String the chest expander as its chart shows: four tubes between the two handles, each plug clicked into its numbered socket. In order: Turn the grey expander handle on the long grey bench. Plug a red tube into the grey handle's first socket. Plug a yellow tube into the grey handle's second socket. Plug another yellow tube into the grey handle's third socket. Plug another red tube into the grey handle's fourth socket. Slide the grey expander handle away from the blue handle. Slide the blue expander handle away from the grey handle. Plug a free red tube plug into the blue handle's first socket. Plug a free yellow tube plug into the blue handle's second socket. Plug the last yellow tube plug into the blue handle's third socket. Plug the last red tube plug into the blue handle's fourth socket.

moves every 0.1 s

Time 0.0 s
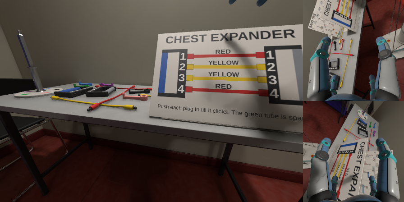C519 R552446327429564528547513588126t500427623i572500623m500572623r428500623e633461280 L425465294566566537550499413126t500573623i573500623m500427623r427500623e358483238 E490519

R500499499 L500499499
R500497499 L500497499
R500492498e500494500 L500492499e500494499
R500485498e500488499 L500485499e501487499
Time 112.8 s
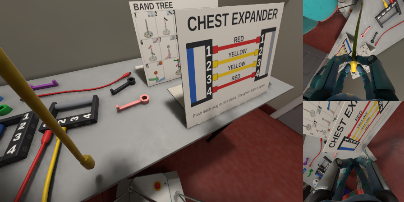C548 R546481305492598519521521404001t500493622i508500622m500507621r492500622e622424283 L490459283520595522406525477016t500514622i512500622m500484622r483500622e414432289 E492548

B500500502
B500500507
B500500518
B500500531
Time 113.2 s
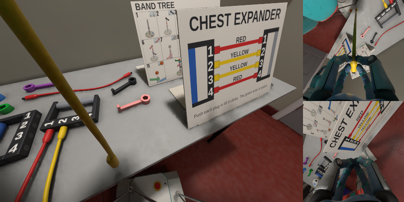C548 R546481305492598519521521404001t500493622i508500622m500507621r492500622e622424283 L490459283520596522406525477016t500514622i512500622m500484622r483500622e414432288 E492548

B500501542
R499499500 L499499499 B500502550
B500503559
R499499500 L499499500 B500505566
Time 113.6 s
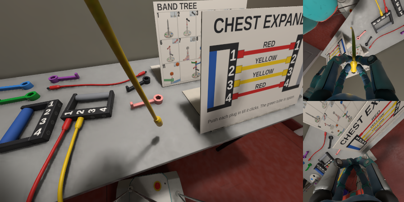C548 R546481306492598519521521404001t500493622i508500622m500507621r492500622e622424283 L490459283520595522406525477016t500514622i512500622m500484622r483500622e414432289 E492548

B500507571
B500509575
B500511579
R499499500 B500514578
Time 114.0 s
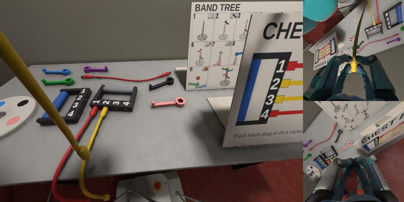C548 R546481305492598519521521404001t500493622i508500622m500507621r492500622e621424283 L490459283520595522406525477016t500514622i512500622m500484622r483500622e414432289 E492548

B500516575
L500498499 B500519572
B501521567
B501523562
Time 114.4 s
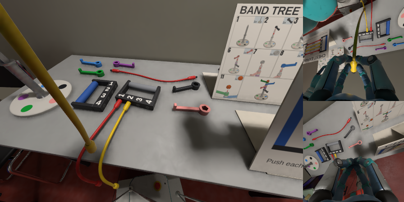C548 R546481306492598519521521404001t500493622i508500622m500507621r492500622e621424283 L489459283520595522406525477016t500514622i512500622m500484622r483500622e414432289 E492548

B502525557
B503527550
B504529540
R500499500 B504530526
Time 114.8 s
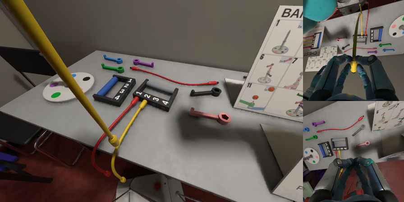C548 R545481306492598519521521404001t500493622i508500622m500507621r492500622e621424283 L489459283520595522406525477016t500514622i512500622m500484622r483500622e414432289 E492548

Ri494500497 B504532512
hold
R501498497
hold
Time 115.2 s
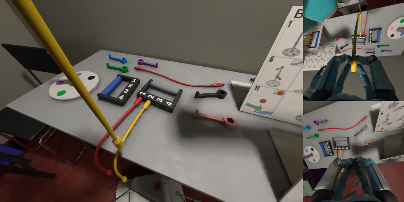C548 R546481305492598519521521404001t500493622i508500622m500507621r492500622e621424283 L489459283520595522406525477016t500514622i512500622m500484622r483500622e414432289 E492548

hold
B500500500
hold
hold
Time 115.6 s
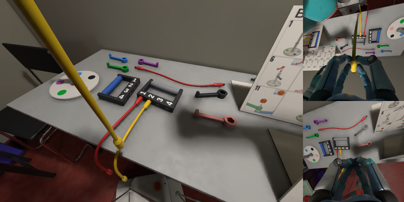C548 R546481305492598519521521404001t500493622i508500622m500507621r492500622e621424283 L489459283520595522406525477016t500514622i512500622m500484622r483500622e414432288 E492548

hold
hold
R501499499
hold
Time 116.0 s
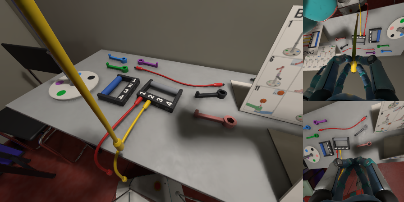C548 R546481305492598519521520404001t500493622i508500622m500507621r492500622e622424283 L489459283520596522406525477016t500514622i512500622m500484622r483500622e414432288 E492548

R500498498
hold
hold
hold
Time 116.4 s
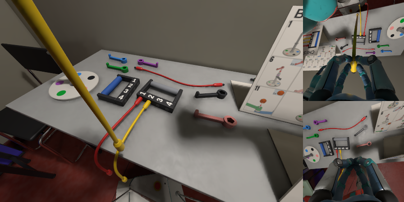C548 R546481305492598519521520404001t500493622i508500622m500507621r492500622e622424283 L489459283520596522406525477016t500514622i512500622m500484622r483500622e414432288 E492548

hold
hold
hold
hold
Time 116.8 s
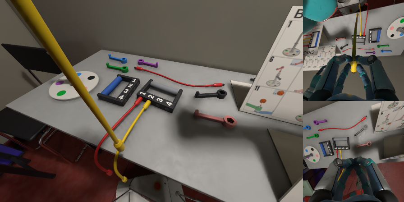C548 R546481305492598519521521404001t500493622i508500622m500507621r492500622e622424283 L489459283520595522406525477016t500514622i512500622m500484622r483500622e414432288 E492548

hold
L500498498
L500498497
L500498494
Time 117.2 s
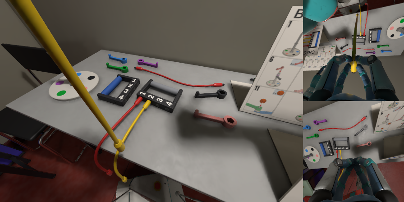C548 R546481305492598519521521404001t500493622i508500622m500507621r492500622e622424283 L489459282520595522406525477016t500514622i512500622m500484622r483500622e414431288 E492548

L499498492
Ri493500497 L499497489499499500500
R499500500 L499497488
R497509504501503501500 L499498489499499501500
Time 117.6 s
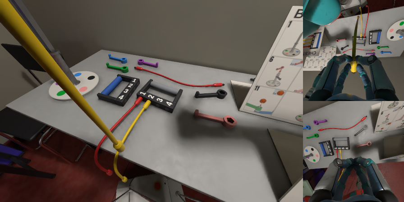C548 R546481305492598519521521404001t500493622i508500622m500507621r492500622e621424283 L489458279520596522406525475016t500514622i512500622m500484622r483500622e414430288 E492548

R493519510501506502500 L499500490499500501500
R489531516502509503500i494500497 L499504493498500501500
R486540521503512505500 L500510495
R484546524503514506500 L500519498
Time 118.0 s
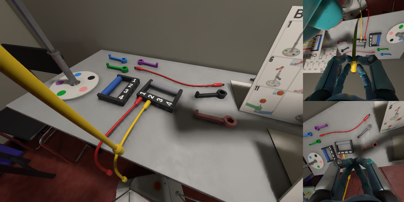C548 R541494312490597523508524403001t500493622i508500623m500507621r492500622e617429291 L489461275518596520406523474016t500514622i512500622m500484622r483500622e415430288 E492548

R484548525503515506500e481524525 L500527499
R483549525502515505500 L500536500
R483549525500515505500 L500544500
R483550526491515505500 L500552500499500500500
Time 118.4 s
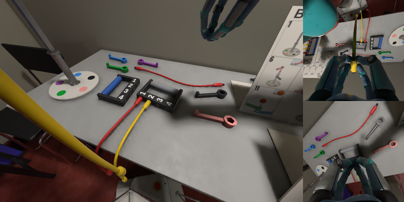C548 R534516324488596527484525404001t500493622i508500623m500507621r492500622e609441302 L489476276518596520406523475016t500514622i512500622m500484622r483500622e414439291 E492548

R483549528482514506500 L500557500
R483549529477513506500 L500560500499500501500t500480487i473500480m500528481r528500482
R483549528477513506500 L500560500t500478486i470500477m500531478r531500479
R484545525478512506500 L500560500499500502500t500476483i468500473m500534474r533500475
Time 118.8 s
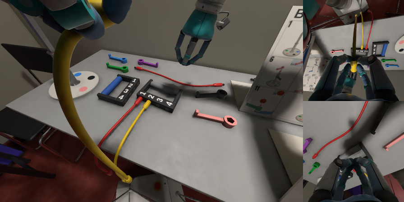C548 R526538335483599499464493407001t500493622i508500623m500507621r492500622e598459309 L489502275517597518406522474016t500514622i512500622m500484622r483500622e413456293 E492548

R487539522481511505500 L500560500498500502500i468500474r533500476
R492530515488508503500 L500560500498500502500
R497522508495504502500 L500560500498500502500
R499520505497502501500 L502557503498500503500
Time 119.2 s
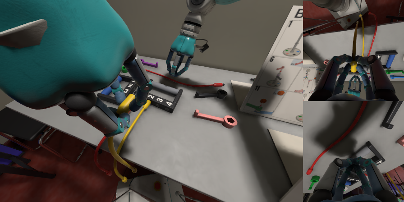C548 R522552341477595482455473415001t500493622i508500623m500507621r492500622e589474311 L489529275514598515405518474015t500513622i512500622m500485622r483500622e414474292 E492548

R499522504497502501500e487516500 L504554509498500503500
R498521503 L509544521498500502500
R499517502499501500500 L513535532
R500514500 L515526535499500500500
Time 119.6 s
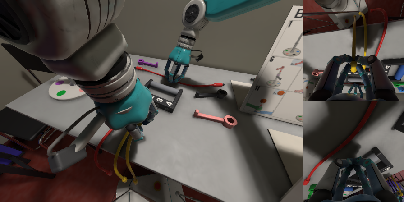C548 R521561343475595479453469417001t500493622i508500623m500507621r492500622e584480310 L492549284511599512405514473015t500513622i512500622m500485622r483500622e417484290 E492548

R500512499 L513522532
R500506499 L510520525
L508518518
L505517510t500478486i471500477m500531478r530500479
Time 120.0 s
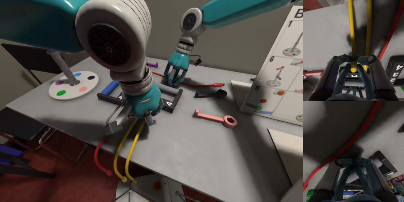C548 R521565343475595478453469417001t500493622i508500623m500507621r492500622e583483310 L497559295511599511405514473015t500513622i512500622m500485622r483500622e421488289 E492548

L502516504t500483490i477500484m500525484r524500485
L500512501501500500500
L500506499
L500502499i476500484
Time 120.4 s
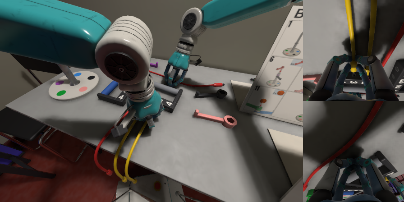C548 R521565343476595478453469417001t500493622i508500623m500507621r492500622e583483310 L497565296511599511405514473016t500514622i512500622m500484622r483500622e423491288 E492548

hold
hold
hold
hold
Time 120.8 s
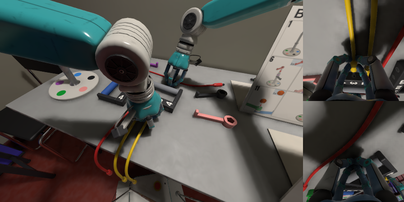C548 R521565343476595478453469417001t500493622i508500623m500507621r492500622e583482310 L497565296511599511405514473016t500514622i512500622m500484622r483500622e422491288 E492548

hold
R498499499 L501498501500499500500
R497499499 L502498503499498500500
R496498499 L503498504
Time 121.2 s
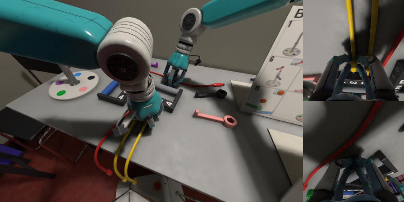C548 R521565343476595478453469417001t500493622i508500623m500507621r492500622e582483310 L498565297511599511405514472016t500514622i512500622m500484622r483500622e423491288 E492548

R496498499r506500497 L503498504500499500500
R496499499 L503498504
R497499499 L502499504
L502499504
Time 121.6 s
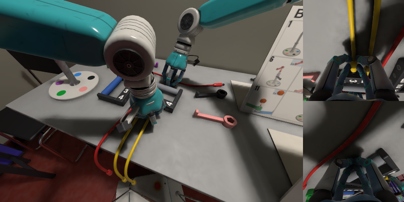C548 R519565343476595478453469417001t500493622i508500623m500507621r492500622e581483310 L499565299511599511405513471016t500514622i512500622m500484622r483500622e424491288 E492548

R499498499 L503498504
R499498497 L503498503
R499499496 L502499503
R499499496 L502499503
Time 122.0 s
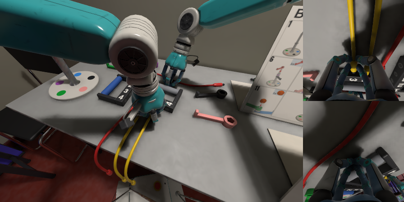C548 R519565342476595478453469417001t500493622i508500623m500507621r492500622e581483310 L500565301511599511405513471016t500514622i512500622m500484622r483500622e425491289 E492548

R499499495 L502498503
R499498495 L502498502
R498498495 L502498503t500481489i475500483m500527483r526500484
R498499495 L502498504t500479487i472500479m500530480r529500481
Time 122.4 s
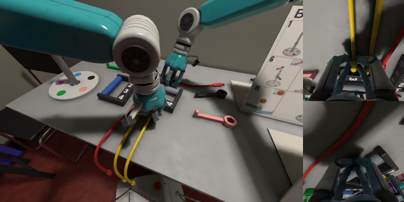C548 R518565341476595479453469417000t500493622i508500623m500506620r492500622e582482310 L500565302511599510405513471016t500514622i512500622m500484622r483500622e426491289 E492548

R498500494m500499500 L502498504t500477484i469500475m500532476r532500477
R498500493 L502498505t500476483i468500474m500534474r533500476
R497500492i494500497r505500497 L503497505
R497500492m500501500 L503497506
